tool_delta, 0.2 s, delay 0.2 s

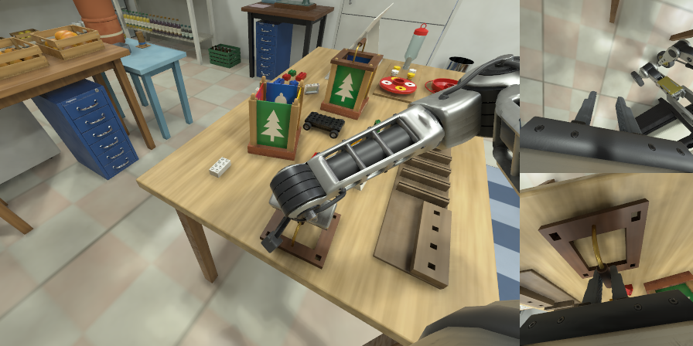R 101 427 302, 23 87 43, -88 0 48, 15. L -442 260 108, 0 100 1, 86 0 -51, 36. Base. Head -20 45. Camera 1262, 0 71 71, 100 0 0

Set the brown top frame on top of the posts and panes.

R472501452500500500494 L500500500 B500500500
